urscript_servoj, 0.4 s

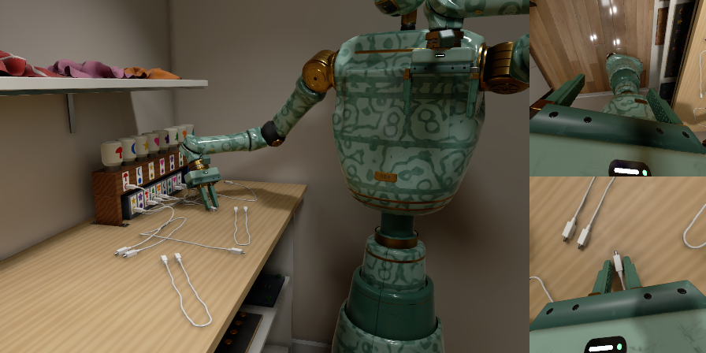R joints -20 42 39 80 116 -120 -69, 221 -546 18, 13 49 -86, 97 -25 0, 21. L joints 117 42 -87 133 -102 112 -125, 295 141 359, 0 0 -100, 0 -100 0, 110. Torso joints 407. Base. Camera 1195 317 412, -81 -54 -22, -56 83 0
servoj([-0.3550, 0.7254, 0.6822, 1.3899, 2.0265, -2.0951, -1.2123]) # right
rq_move(207) # right
servoj([2.0419, 0.7344, -1.5178, 2.3203, -1.7720, 1.9532, -2.1766]) # left
rq_move(0) # left
set_torso([0.407])
set_base([0.000, 0.000, 0.0000])

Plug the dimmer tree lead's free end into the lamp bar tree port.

servoj([-0.3514, 0.7253, 0.6797, 1.3864, 2.0231, -2.0939, -1.2143]) # right
rq_move(255) # right
servoj([2.0418, 0.7335, -1.5182, 2.3193, -1.7722, 1.9532, -2.1768]) # left
set_base([0.000, 0.000, -0.0001])
